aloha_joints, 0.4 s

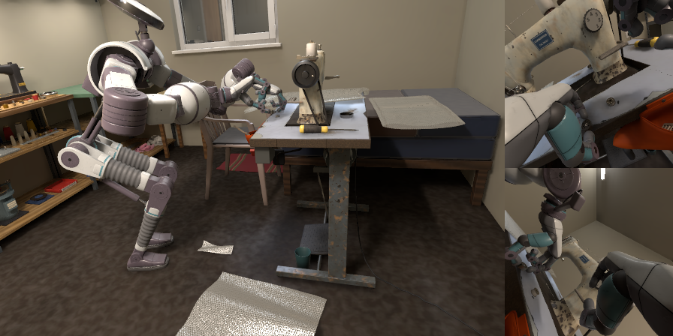R joints 99 77 -78 142 -26 -54 76, 700 -233 867, 86 -7 -51, 48 43 76, 13, tips 24 35 134, 26 82 135, 9 55 93. L joints 89 23 -51 116 29 -89 46, 746 -65 760, 11 -10 -99, -94 31 -13, 16, tips 24 -33 133, 26 -84 135, 9 -54 92. Torso joints 215. Base. Camera 522 -1602 1132, 6 92 -39, 99 -10 -8
[1.561, 0.398, -0.889, 2.032, 0.507, -1.560, 0.797, 0.13, 0.024, -0.033, 0.133, 0.026, -0.084, 0.135, 0.009, -0.054, 0.092, 1.727, 1.343, -1.361, 2.473, -0.457, -0.938, 1.323, 0.11, 0.024, 0.035, 0.134, 0.026, 0.082, 0.135, 0.009, 0.055, 0.093, 0.215, 0.000, 0.000, 0.000]

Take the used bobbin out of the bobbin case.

[1.558, 0.400, -0.889, 2.036, 0.506, -1.560, 0.798, 0.11, 0.024, -0.036, 0.133, 0.026, -0.081, 0.135, 0.009, -0.054, 0.093, 1.727, 1.343, -1.361, 2.473, -0.456, -0.938, 1.322, 0.11, 0.024, 0.035, 0.134, 0.026, 0.081, 0.135, 0.009, 0.055, 0.093, 0.215, 0.000, 0.000, 0.000]
